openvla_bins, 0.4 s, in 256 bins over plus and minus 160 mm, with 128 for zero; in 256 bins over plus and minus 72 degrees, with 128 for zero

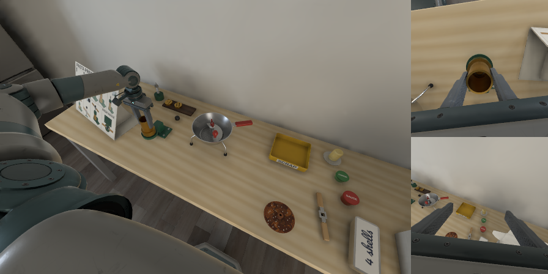R 518 35 77, 10 -30 95, 99 15 -5, 128. L -299 -68 864, 0 63 78, -90 -33 27, 54. Base. Head 27 51. Camera 763, 0 -63 -78

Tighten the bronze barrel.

128 128 128 128 128 128 255 128 128 128 128 128 128 135 128 128 128 128 128
